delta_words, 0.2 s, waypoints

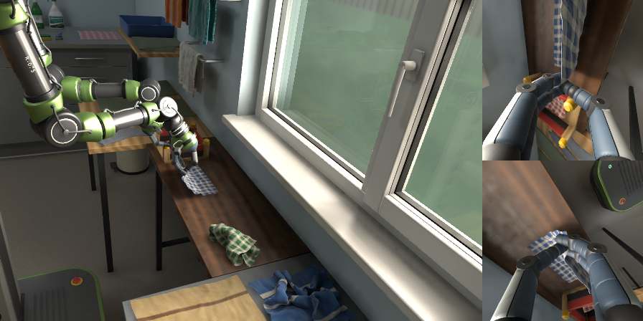R -130 698 1162, 4 100 0, -99 4 10, 0, tips 0 0 143, 12 -2 144, -12 8 147. L -212 687 1338, 54 80 25, -73 59 -33, 0, tips 0 3 144, 12 -3 146, -12 -4 146. Base. Camera 822, 5 48 88, 99 -10 0

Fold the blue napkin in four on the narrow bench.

R left 31 down 14 near 14 tipleft 1 open 1t500526481i500481489m500472485 L left 29 down 14 near 13 tipnear 1 tipleft 2 open 1t500471480i500524486m500525486 B500500500
